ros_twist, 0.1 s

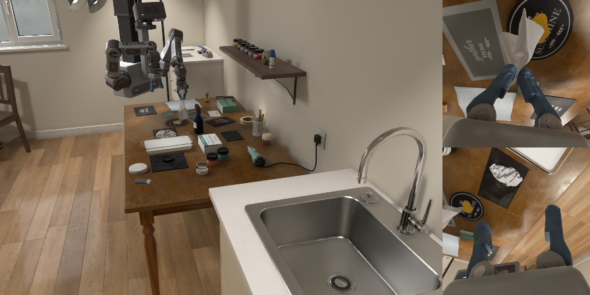R 365 -214 323, 0 0 -100, 0 -100 0, 72. L 294 114 166, 0 1 -100, -71 -70 0, 2. Base. Camera 1780 -1808 898, -48 77 -42, 86 52 -2

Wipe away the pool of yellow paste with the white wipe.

right_twist: {linear: {x: 0.000, y: 0.000, z: 0.000}, angular: {x: 0.00, y: 0.00, z: 0.00}}
right_gripper: {position: 0.072}
left_twist: {linear: {x: -0.052, y: -0.093, z: -0.182}, angular: {x: 0.00, y: 0.00, z: 0.00}}
left_gripper: {position: 0.000}
cmd_vel: {linear: {x: 0.000, y: 0.000}, angular: {z: 0.00}}
